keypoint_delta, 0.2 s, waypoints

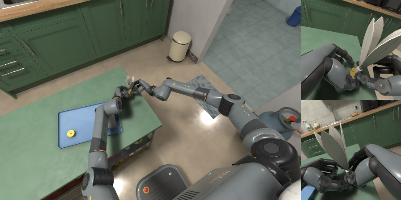R -67 791 512, -81 57 -12, -18 -6 98, 15, tips 17 31 123, 25 62 125, 6 64 125, -13 40 67. L -90 806 503, 61 65 45, 68 -13 -73, 25, tips 16 -18 123, 26 -74 125, 6 -44 75, -13 -40 66. Base. Camera 834, 6 87 49, 100 -6 0

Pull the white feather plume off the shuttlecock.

R499501500500499506502499493t500503500i499494500m500495500r500500500 L505500504497501504503500497t501500500i500501500m500500500r500500500
